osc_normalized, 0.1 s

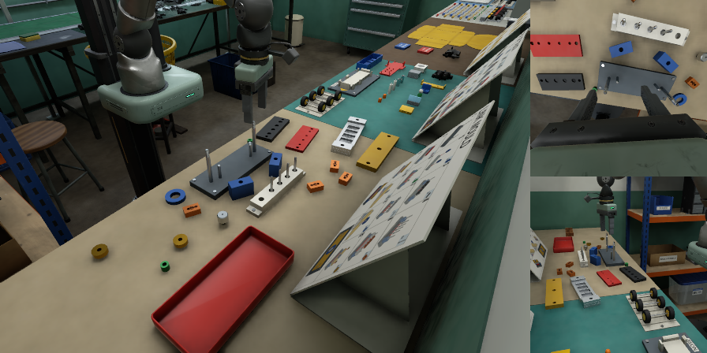R 594 -48 162, -1 0 -100, 27 -96 0, 74. Camera 1042 -588 516, -48 62 -63, 79 61 0

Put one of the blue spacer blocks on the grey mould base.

[0.098, 0.010, -0.118, -0.004, 0.007, 0.048, -0.35]
